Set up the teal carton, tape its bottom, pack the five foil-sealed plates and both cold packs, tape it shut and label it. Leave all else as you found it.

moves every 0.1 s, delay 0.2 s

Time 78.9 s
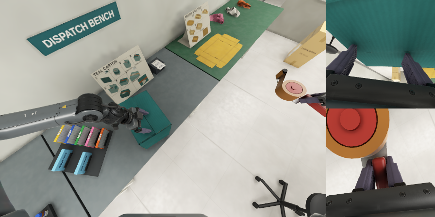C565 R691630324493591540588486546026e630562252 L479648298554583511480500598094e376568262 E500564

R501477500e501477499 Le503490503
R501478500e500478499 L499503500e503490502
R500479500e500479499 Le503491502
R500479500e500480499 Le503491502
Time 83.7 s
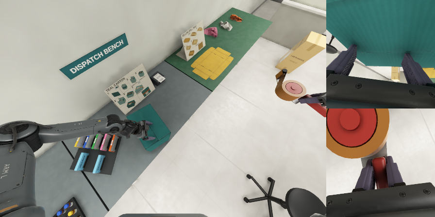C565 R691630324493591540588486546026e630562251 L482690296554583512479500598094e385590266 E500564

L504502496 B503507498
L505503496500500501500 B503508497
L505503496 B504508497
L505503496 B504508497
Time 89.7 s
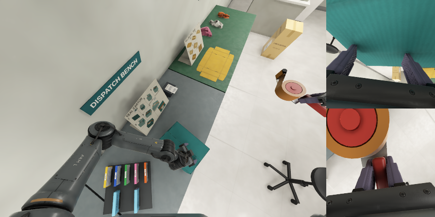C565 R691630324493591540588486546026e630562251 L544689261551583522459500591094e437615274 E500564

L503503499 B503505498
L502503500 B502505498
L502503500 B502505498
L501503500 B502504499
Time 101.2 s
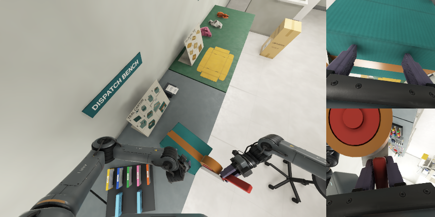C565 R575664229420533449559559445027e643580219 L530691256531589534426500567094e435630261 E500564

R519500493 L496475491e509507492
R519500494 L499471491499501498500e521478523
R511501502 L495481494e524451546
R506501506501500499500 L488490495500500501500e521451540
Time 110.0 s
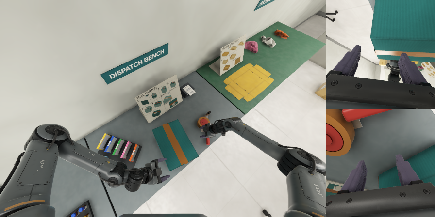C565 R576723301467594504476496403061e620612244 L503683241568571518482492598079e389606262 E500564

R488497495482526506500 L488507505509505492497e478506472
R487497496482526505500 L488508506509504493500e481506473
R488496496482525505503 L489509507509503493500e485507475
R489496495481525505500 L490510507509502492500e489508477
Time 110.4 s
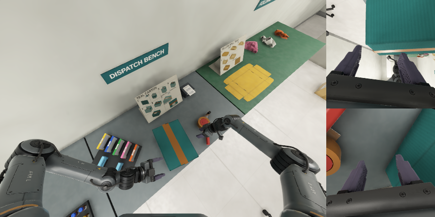C565 R570721299456590494439465429061e617615245 L497686244578558522488479597076e379608250 E500564

R489496495480525505500 L491511508509501492497e493509479
R488496496480524504500 L491513509509500492500e496511481
R488496497480524504500 L493514510508500492500e499513482
R488496496479523504500 L494515511507500493500e501514483
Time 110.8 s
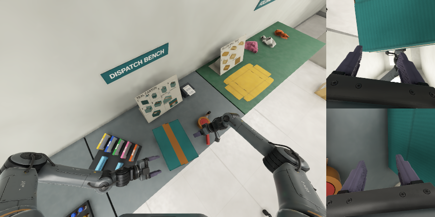C565 R565720297447584488423446465061e612618247 L493690247585546526488469594073e376613241 E500564

R489496496478523503500 L494516511507499493497e504516485
R488496497477523503500 L494517512507498492500
R488496495477522503500 L496518513507497492500
R488495496477521502500e491500509 L497519514507497493500
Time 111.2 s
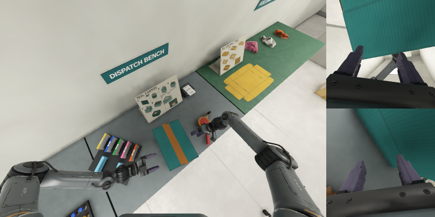C565 R560718296437575483423438513064e607622249 L490697252589533532483460590070e378619235 E500564

R489496496476520502500e492495511 L497520513506497493497
R490495497476520503500e492496511 L498520514506496493500
R489496497475520503500e492498509 L498521514506495493500
R490496497474519502500e490498508 L499521514506495493500
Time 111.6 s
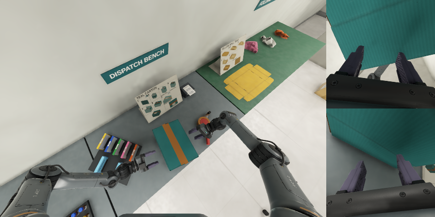C565 R554716294426564479440451562064e603621253 L488707259590517539473453584067e386629231 E500564

R490495497476517502500e491501506 L498520513505496494500
R494497499485511501500 L498512508503497497500
hold
hold
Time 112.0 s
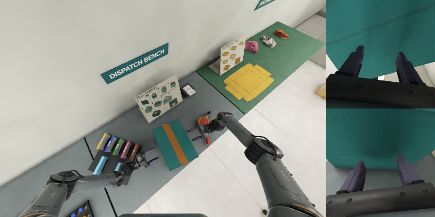C565 R551714293419555478458473587064e599621256 L488714263589506545464450579067e397639225 E500564

L500500500500500500500
hold
hold
R491500496 L508500505
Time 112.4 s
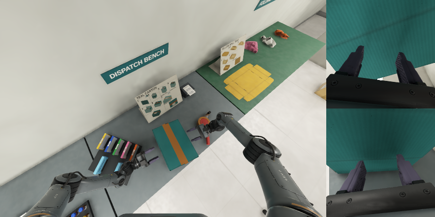C565 R550714293419554478459474588064e599621256 L488714264589506545463450579067e397639224 E500564

R483500492 L516500509
R485500492 L517500508
R489500495 L512500505
R492500497 L507500504
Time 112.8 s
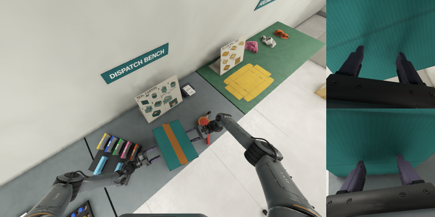C565 R545714290419554478459474588064e602623252 L493714266589506545463450579067e400640226 E500564

R494497498502500501500 L504498504502501501500
R497485497510502507500 L504484508511505503500
R499471497518504514500 L505468512522509505500
R501466497522504516500 L506464514527511506500
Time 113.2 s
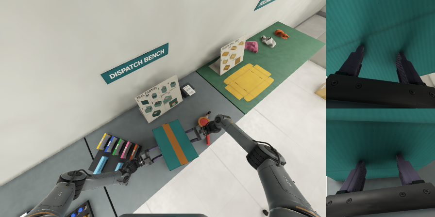C565 R544711290417553483462467586064e608624245 L494712268590505543467444576067e399639229 E500564

R500469498524504515500 L505467514527511505500
R500476496524503514500 L505474513527512505500e499482531
R500482496525502513500 L505480512527513505500e504484531
R500489498526502512500 L506486514527513505500e507487527
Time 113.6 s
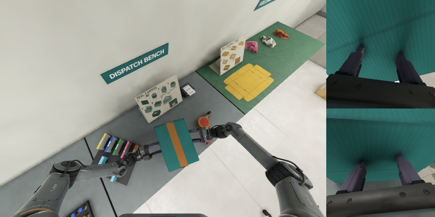C565 R546698289407536505477433570064e620623227 L495699273596499527484415551067e395631242 E500564

R501496497526502511500 L506493512527513504500e513490525
R501502496526502509500 L507499511526514504500
R501506497526501507500 L507503511526514504500
R501511496526501506500 L507509511527513504500
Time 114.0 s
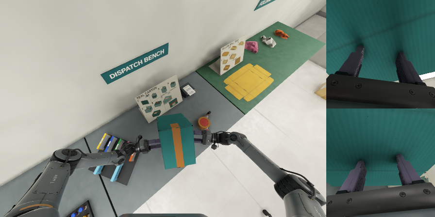C565 R548696288403518517491410544064e621625220 L496696278599498510496402519067e400626252 E500564

R501516497527501504500 L508514510527513504500
R501521496527501503500 L508519509526514504500
R501523497527501502500 L508521509526514504500
R501520496527501500500 L509518508527513504500
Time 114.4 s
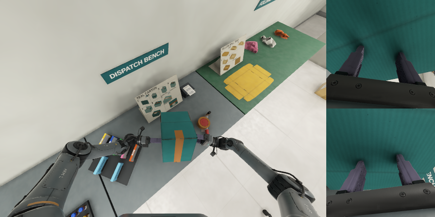C565 R550702287403499524501400500064e614630224 L497702283599505489502403474067e410628257 E500564

R501513496527502498500 L509512507527513503500
R501501495527502497500 L510500507527513503500
R501492495527503496500 L510490507527512503500e504467534
R500489495527503495500 L509488507528512503500e499460535
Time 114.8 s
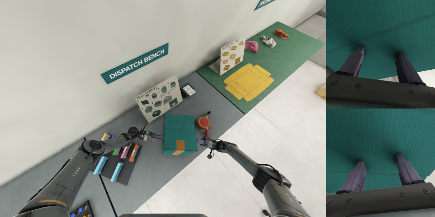C565 R553707284403491524499408460064e608634228 L500707286595518475498422438067e421628261 E500564

R499492494527503493500 L508492504528511503500e500462530
R499497493527504492500 L509496503528511502500e499468522
R499500493527504492500 L509500503528511502500e499475517
R498504492527504491500 L509505503528509501500e502481512
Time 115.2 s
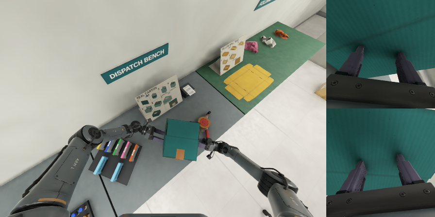C565 R555704281403490524489432427064e613631223 L502704289590533470487454412067e420613273 E500564

R498509492527505490500 L509510503528508501500e504489508
R498515490526506489500 L509515501528508500500e504497502
R497520491526506488500 L509520502529508499500e504507497
R497527491525507487500 L509527501529507498500e504518491
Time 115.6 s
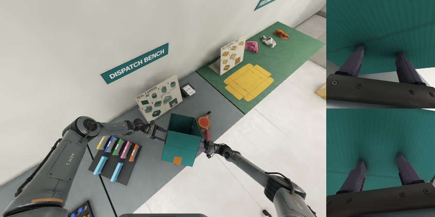C565 R556708277404496527475469408064e614631219 L504708291586545475474494404067e420608277 E500564

R497533491525508486500 L509533500529506497500e505527484
R496536490524508485500 L509536499529506495500e508534478
R496534492522508486500 L508534500526505495500e512536475
R496524495513505491500 L507524498516503497500
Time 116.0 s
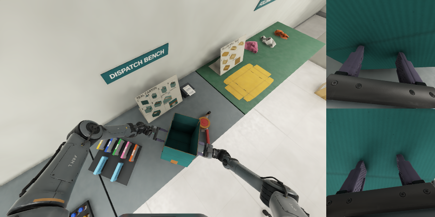C565 R556722273407504538463512408064e607637215 L506721293586550487466537414067e422618270 E500564

R496512499 L504512498
R501507501 L500505501501500499500
R506504498500500499500 L494501502
R515499494 L484498506
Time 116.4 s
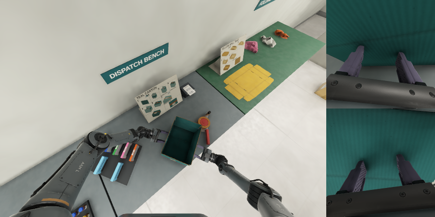C565 R556728271410506542461525412064e600642214 L507728293587549492465550421067e426626265 E500564

R521496491 L479495509
R514496494 L486496506
R504499498
L500500500
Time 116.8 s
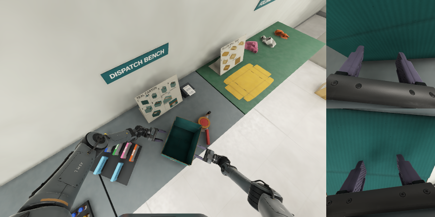C565 R563727268410507542461526412064e603640213 L500727296587549492465550421067e422624265 E500564

hold
R503497499
R519484492
R533473485 L499500497499499500497
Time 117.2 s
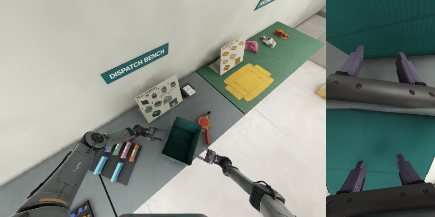C565 R563727268410507542461526412064e604640212 L500727296587548492465550421067e422624265 E500564

R528478488 L493499483496491501500
R510491495 L482497469492482503500e455487495
R498498499 L473494459490477503500e445489485
L475493453489475503497e447494476
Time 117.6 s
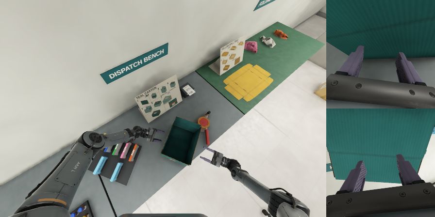C565 R573719264410507542461526412064e615632207 L496726289586550501476544414064e412621265 E500564

L478494450487474502500e453499468
L476494450487473502500
L475494449486473502500
L477495448485473502496
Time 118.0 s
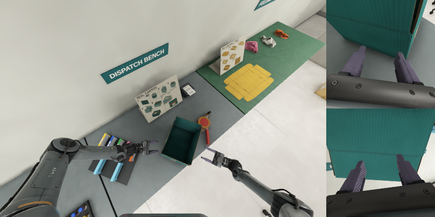C565 R573718264410507542461526412064e616632207 L486724270580555522506529404061e390620252 E500564

L479496448485473502500e477508455
L479497446485474502500e481509453
L479497445484474502500e488508459
L481497446483473502496
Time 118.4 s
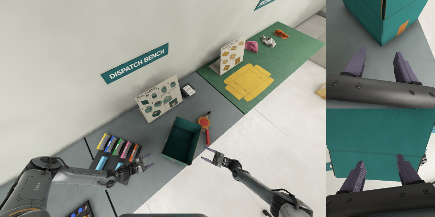C565 R573718264410507542461526412064e616632207 L474721244563567540549506413057e379622233 E500564

L483499445483474503500
L484500444483475503500
L485500443483474503500
L485500442483474504495e507512468
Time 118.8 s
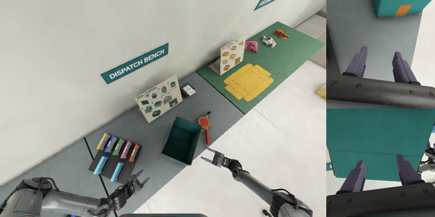C565 R573719264410507542461526412064e615632207 L466721219543580541579489440053e377626217 E500564

L486500441483474504500e509511469
L486500441483474504500e509509468
L485501440483474504500
L486501440484474504496e506502461
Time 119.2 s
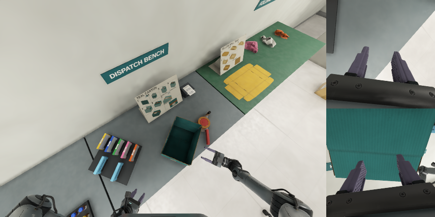C565 R573719264410507542461526412064e615632207 L460720196525591533595483476048e380630202 E500564

Re498501500 L485501440485474505500e505497460
L485501439485474505500
L485501440485474504500
L485501441486474504500
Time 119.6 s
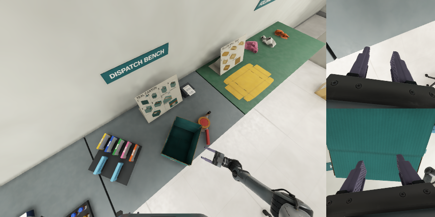C565 R573719263410507542461526412064e615633207 L452721166506599513596491525044e382630186 E500564

L489500458490482504500
L496500484496493502497
L500500499499499500497
L500500501500500500497
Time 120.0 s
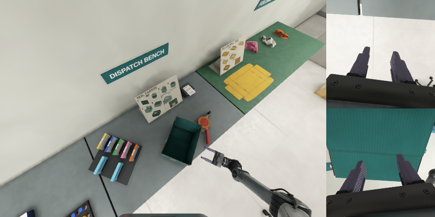C565 R573719263410507542461526412064e615633207 L447721148499600500587500550044e383627179 E500564

hold
hold
hold
B500501499
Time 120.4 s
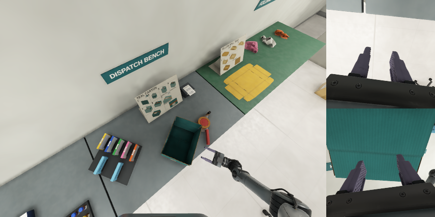C565 R573719264410507542461526412064e615633207 L447721148499600500587500550041e383627179 E500564

B501502493
B503504482
B504507471
B506510461
B507512452
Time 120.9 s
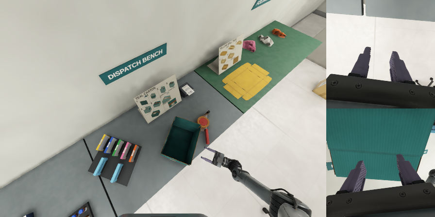C565 R573719264410507542461526412064e615633207 L448721149500600500587500550041e383628179 E500564

L500500501 B509513444
B510515437
B511516431
B511517426
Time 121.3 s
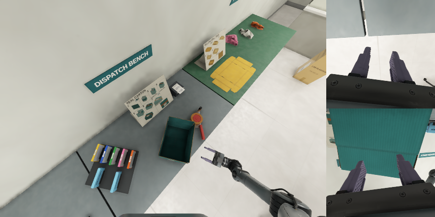C565 R573719263410507542461526412064e614633204 L448721148500600500587500550041e381628182 E500564

B511518424
B512518423
B512518423
B512517426
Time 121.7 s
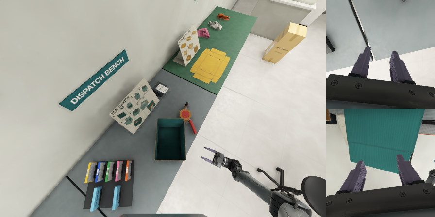C565 R573719263410507542461526412064e614633204 L448721149500600500587500550041e381627183 E500564

B511516429
B510515434
B509514440
B508513448
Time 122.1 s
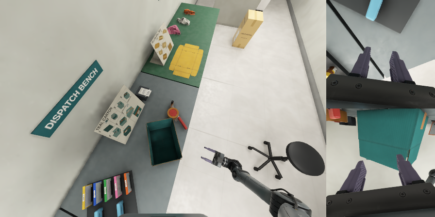C565 R573719264410507542461526412064e615633204 L447721149500600500587500550041e381628182 E500564

B506511457
B505508467
B503505478
B502502489
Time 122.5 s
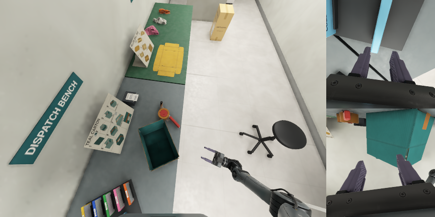C565 R573719264410507542461526412064e615633206 L447721149500600500587500550041e382627180 E500564

hold
hold
hold
hold
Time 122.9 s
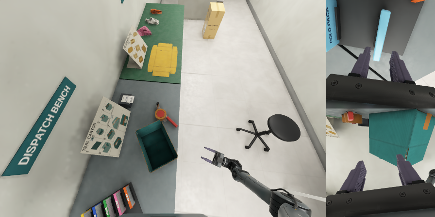C565 R573719264410507542461526412064e615633207 L448721149500600500587500550041e383628179 E500564

hold
L499500501
L497500501
L497500501500501500500
hold
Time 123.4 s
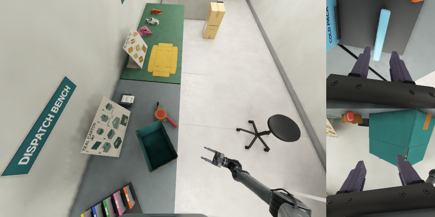C565 R573719264410507542461526412064e615633207 L447721149500600500587500550041e382627179 E500564

hold
hold
hold
L500512497
L500524495500501500500
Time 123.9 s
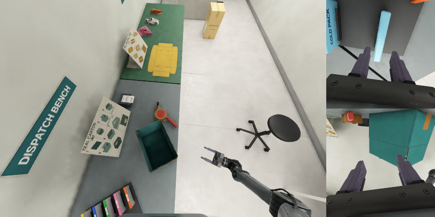C565 R573719264410507542461526412064e615633207 L447721149500600500587500549041e382627179 E500564

L500527497
L500525499
L500521499
L500515499499500499497
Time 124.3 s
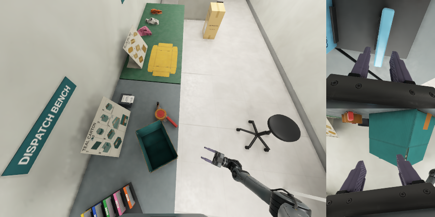C565 R573719264410507542461526412064e615633207 L447732147499600500588500548041e385630179 E500564

L499507500
L499502501500500500500
L501500500500500500497
hold
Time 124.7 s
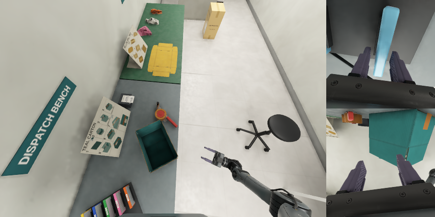C565 R573719264410507542461526412064e615633207 L446736148500600500588500548038e386631180 E500564

L500499500500500500497
hold
L500500500500500500497
hold
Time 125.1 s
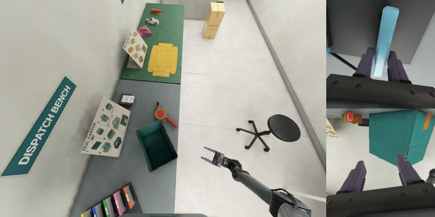C565 R573719264410507542461526412064e615633207 L447736147500600500588500548032e386631180 E500564

L500500500500500500497
hold
L500500500500500500497
hold
